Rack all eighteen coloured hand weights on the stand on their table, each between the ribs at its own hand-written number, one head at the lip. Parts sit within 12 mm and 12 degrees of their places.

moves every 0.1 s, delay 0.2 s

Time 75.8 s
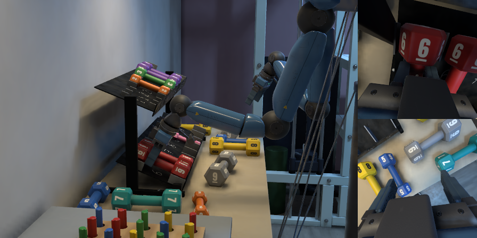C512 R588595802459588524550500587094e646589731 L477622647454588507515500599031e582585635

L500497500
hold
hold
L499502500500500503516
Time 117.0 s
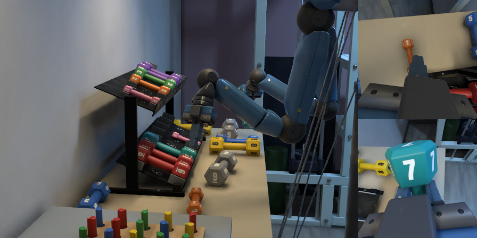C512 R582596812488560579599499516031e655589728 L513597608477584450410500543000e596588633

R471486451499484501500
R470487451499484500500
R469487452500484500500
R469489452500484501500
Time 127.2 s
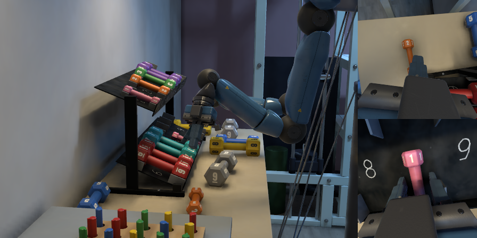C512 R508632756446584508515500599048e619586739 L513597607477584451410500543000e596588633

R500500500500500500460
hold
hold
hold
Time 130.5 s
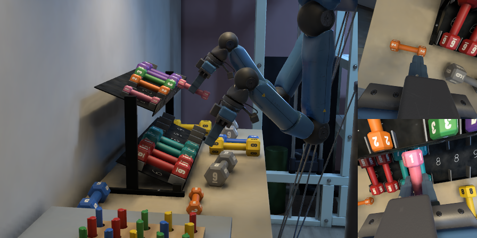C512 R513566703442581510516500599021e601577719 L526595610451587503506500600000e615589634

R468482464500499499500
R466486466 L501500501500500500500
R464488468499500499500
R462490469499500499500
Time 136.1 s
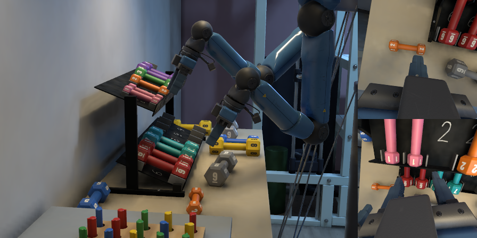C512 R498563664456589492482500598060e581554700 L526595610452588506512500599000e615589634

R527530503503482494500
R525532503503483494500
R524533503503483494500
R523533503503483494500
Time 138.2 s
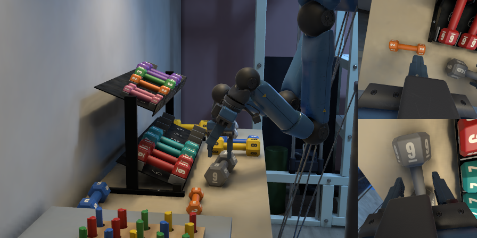C512 R540624671497600493404500528060e609580714 L526595610452588506512500599000e615589634

R501526498501501499500
R501532498
R500531497
R499527496
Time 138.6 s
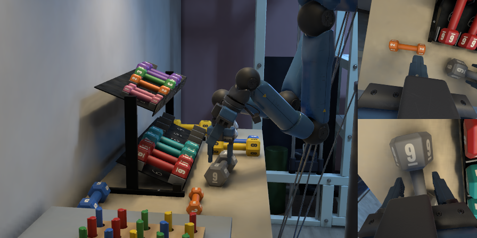C512 R540631670498600494404500529060e610580714 L527595610452588506512500599000e615589634

R499520496
R499514497
R499507498
hold
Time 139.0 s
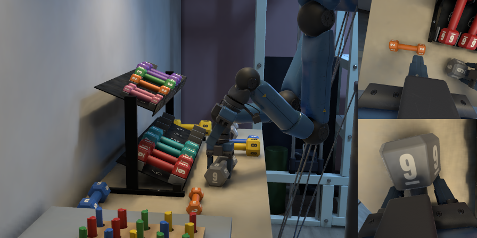C512 R540643668498600494404500530060e609580714 L526595610452588506512500599000e615589634

hold
R501500500500500500460
R501500500500500500460
R500499500500500500460
hold
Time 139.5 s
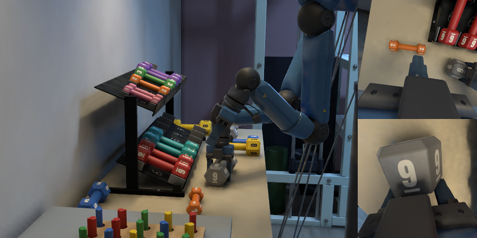C512 R540645668498600494405500530060e609580713 L526595610452588506512500599000e615589634

hold
R499500500499500500460
R500500500500500500463
hold
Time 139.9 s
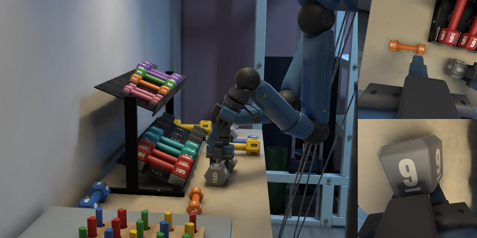C512 R540645668498600494404500529037e609580713 L527595610452588506512500599000e615589634

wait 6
R499500499
hold
hold
R499496499499500500500
R499492499498500501500
R499488499496500501500
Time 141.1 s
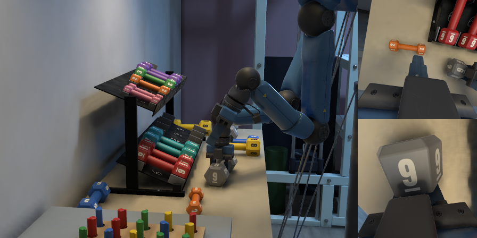C512 R540645668498600494404500529037e609580713 L527595610452588506512500599000e615589634

R499484499494500502500
R499481499490500503500
R499481500489500504500
R499482500489500504500
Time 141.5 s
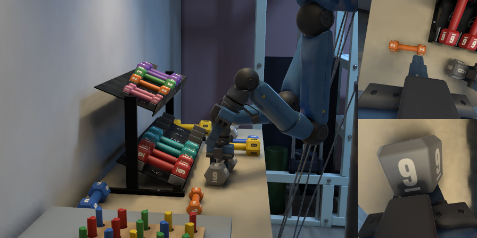C512 R540644668497600492404500529037e611581714 L526596610452588506512500599000e614589634

R500475501488500504500
R500474502486500504500
R501476503486500505500
R502478505485500505500
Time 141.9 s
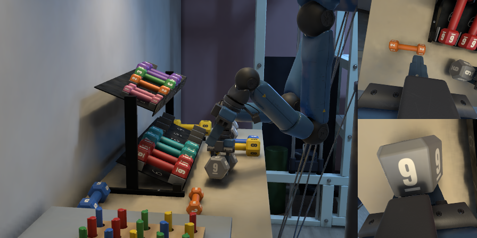C512 R540639669493597477404500530037e615584719 L526595610452588506512500599000e614589634

R502477506482500505500
R502478507480500506500
R503480508480500507500
R503482508480500506500
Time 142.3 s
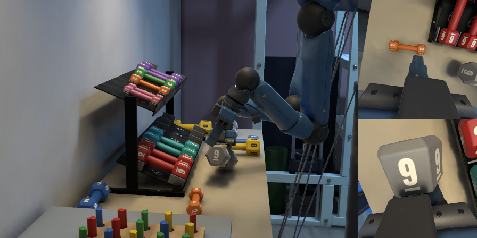C512 R540631671487589457405500530037e622586726 L526595610452588506512500599000e614589634

R503483509481500506500
R505480513483500505500
R506477517486500505500
R507474522489500504500
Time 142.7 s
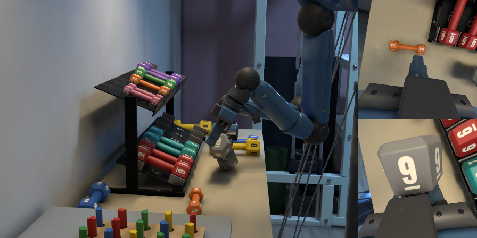C512 R542624674481575437405500530038e630588731 L526595610452588506512500599000e615589634

R508470524492500503500
R507468519495500502500
R504468510
R501469506502501500500
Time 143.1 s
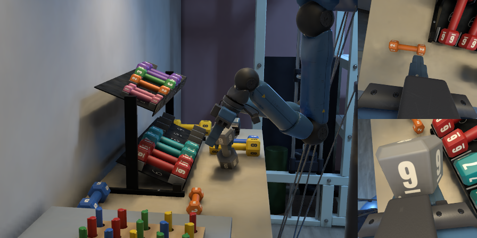C512 R544617683476560424405500530037e638589734 L526596610452588506512500599000e614589634

R499465508502503501500
R497468515502506501500
R494472524502510500500
R492475533502514500500
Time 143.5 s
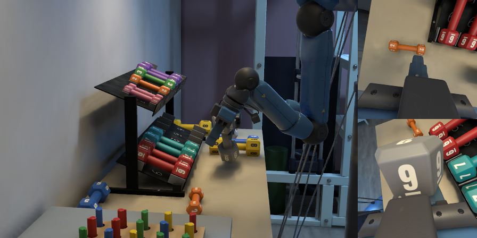C512 R545607687474558423405501533037e639589734 L526595610452588505512500599000e614589634

R490474538503517500500
R490475541503518500500
R490475541502518501500
R490476542503518500500
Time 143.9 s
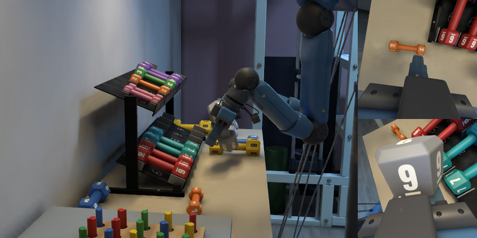C512 R540600700459558430414502552037e641589735 L526595611452588505512500599000e614589634

R490477543503518499500
R490478544503519500500
R491478544503519500500
R492479544502518499500
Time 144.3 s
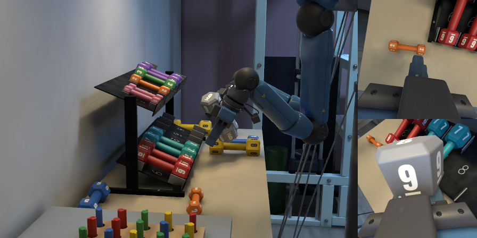C512 R535595719441559444432502573037e642589735 L526595611452588505512500599000e614589634

R491480545502519500500
R491482545503519500500
R492484544502519499500
R493485544502519499500
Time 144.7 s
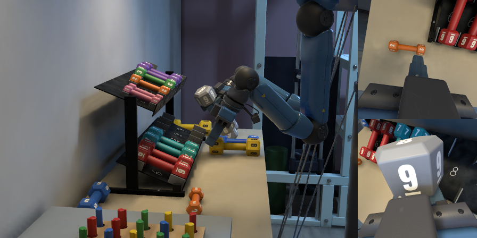C512 R529591739428559464456502590037e641589735 L526595611452588505512500599000e614589634

R493487544502518499500
R492490544502519499500
R492492542502519499500
R494494536502516499500
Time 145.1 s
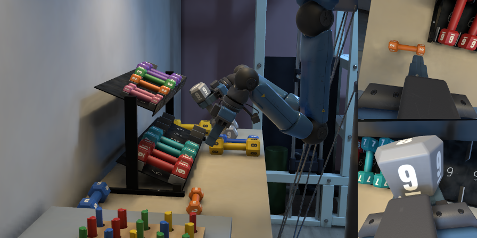C512 R524591758420559485483502599037e639589737 L526595611452588505512500599000e615589634

R495493531502514499500
R497491522501511499500 L503499498
R499489513501507499500
R501486505501504499500
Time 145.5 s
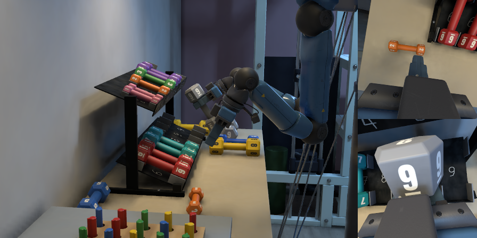C512 R520595776419558506508501600037e635589739 L526595611453588505512500599000e615589634

R503484500
hold
hold
R497486498501499497500
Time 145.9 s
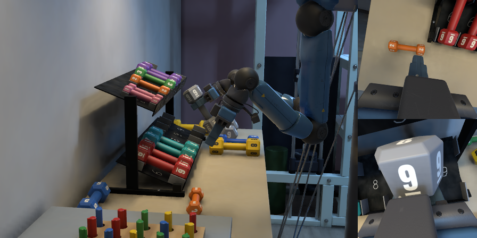C512 R518597780419558512516501599037e634589739 L526595611452588505512500599000e615589634

R489489499501499496500
R481494500
R477500501500500497500
R476503502500500496500
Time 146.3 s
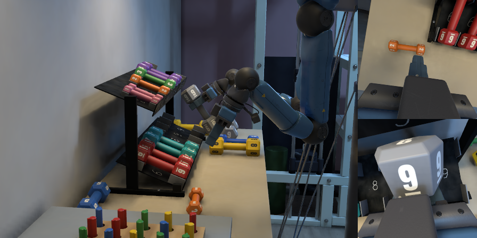C512 R515597780420559512515500599037e631588741 L526595611452588505512500599000e615589634

R478504502500500494500
R482506501500500491500
R485507501499500489500
R489505500499500487500
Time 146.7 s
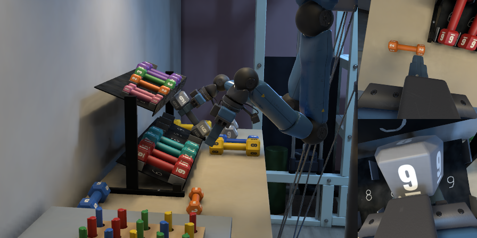C512 R503606782423562512515500599037e621586744 L526596611453588505512500599000e615589634

R492506500499500487500
R494509500499500489500
R495510501499500491500
R497509500499500492500
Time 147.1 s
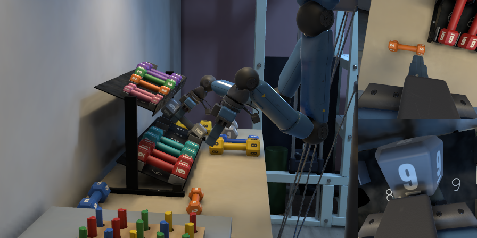C512 R496614782436576509514500599038e608581748 L526595611452588505512500599000e615589634

R499507500500500494500
R499502500500500497500
R499498500501500500500
R499497499501500501500
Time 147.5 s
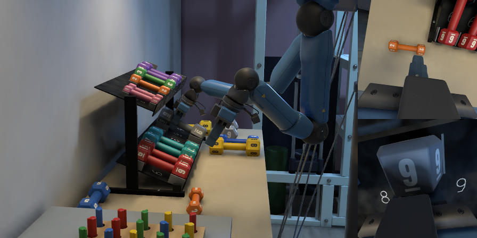C512 R494622783451587507514500599037e599576751 L526596611452588505512500599000e615589634

R499496500501500502500
R500494500501500503500
hold
hold
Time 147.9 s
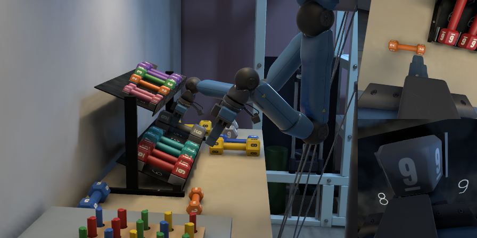C512 R493625783456590507514500599037e595573752 L526596611452588505512500599000e615589634

R498502500502500507513
hold
hold
hold
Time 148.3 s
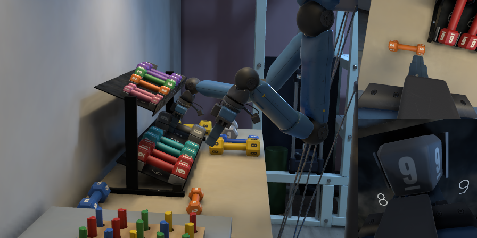C512 R493625783456589507515499599037e595573752 L526595611452588505512500599000e615589634

hold
R499502498500500501500
hold
hold
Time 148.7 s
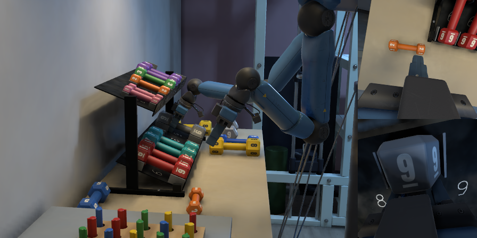C512 R493625784452587508514499599050e596574752 L527595611452588505512500599000e615589634

hold
R502496497
R506490496
R511481496
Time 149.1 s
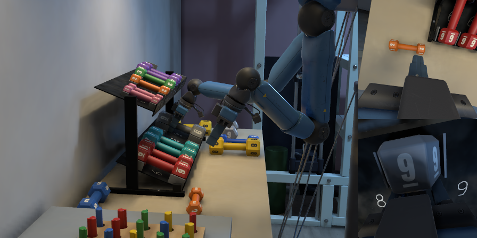C512 R493625783451587508514498599050e596574752 L527595611452588505512500599000e615589634

R516474496500500500505
R522473496
R530478495500500500500
R541488495499500497500
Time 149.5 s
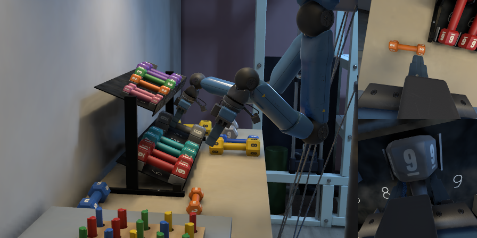C512 R497616782452587508514499599052e599576751 L526595610452588505511500599000e615589634

R548493496498501495500
R553497497498501493500
R554501497498500493500
R555505497498500492500
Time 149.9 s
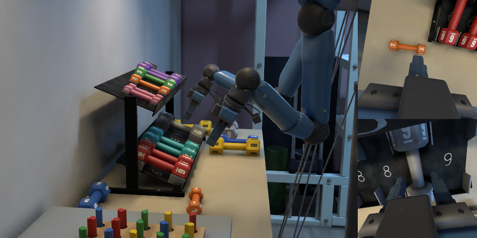C512 R514609781455589508515499599056e609581748 L526595610452588506512500599000e615589634

R555510498498501491500
R555514499498501491500
R554517498498501491500
R553519498498501491500
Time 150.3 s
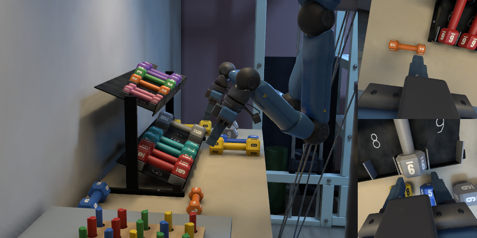C512 R537610781463593506516500599056e622586745 L527595610452588506512500599000e615589634

R553519498498501492500
R550517498498501493500
R545515498498501493500
R534511499499501494500
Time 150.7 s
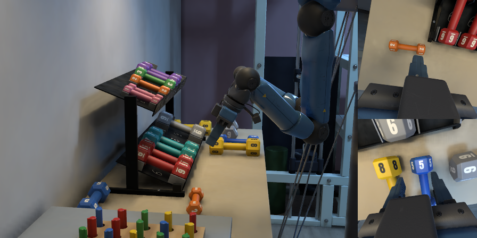C512 R559617780473596504517501598056e636589739 L526595610452588506512500599000e615589634

R523507499500500496500
R511504499
R503501500
hold
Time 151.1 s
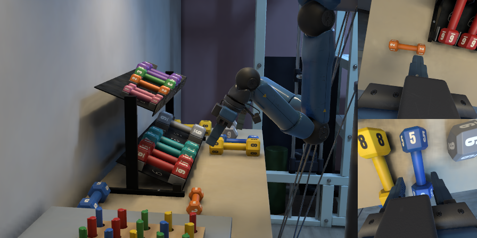C512 R572621780480598503518500598056e645589734 L527595610452588506512500599000e615589634

hold
R499507501
R498515501
R496525502
R495531502500501500500
